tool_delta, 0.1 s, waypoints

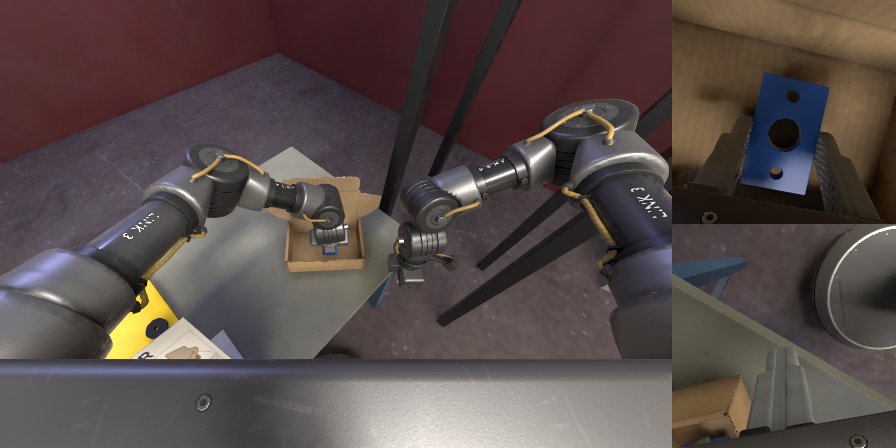R 168 624 250, 1 100 1, 1 1 -100, 0. L -21 719 407, -2 94 34, 100 0 5, 47. Base. Head 0 56. Camera 765, 0 83 56, 100 0 0

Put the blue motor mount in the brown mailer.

R500500499500500500501 L492498523500501500510 B500500500 E495499
